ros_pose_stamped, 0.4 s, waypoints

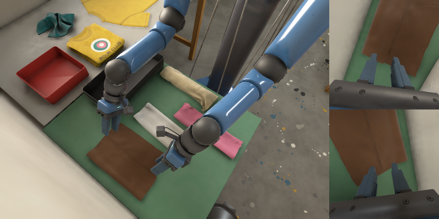R 672 -152 859, 56 13 -82, 83 -9 55, 33. L 670 69 860, 56 -31 -77, -83 -21 -52, 32. Base. Camera 763 158 1503, -38 -28 -88, -60 80 1
right_pose: {position: {x: 0.6723, y: -0.1520, z: 0.8587}, orientation: {x: 0.692, y: 0.657, z: 0.261, w: 0.151}}
right_gripper: {position: 0.0329}
left_pose: {position: {x: 0.6698, y: 0.0692, z: 0.8599}, orientation: {x: -0.705, y: 0.624, z: -0.331, w: 0.074}}
left_gripper: {position: 0.0320}
base: {forward: 0.0000, left: 0.0000, turn_left: 0.000}

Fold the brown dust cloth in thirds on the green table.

right_pose: {position: {x: 0.6435, y: -0.1526, z: 0.8758}, orientation: {x: 0.705, y: 0.689, z: 0.152, w: 0.074}}
right_gripper: {position: 0.0369}
left_pose: {position: {x: 0.6413, y: 0.0630, z: 0.8752}, orientation: {x: -0.708, y: 0.679, z: -0.194, w: 0.032}}
left_gripper: {position: 0.0355}
base: {forward: 0.0001, left: 0.0000, turn_left: 0.000}
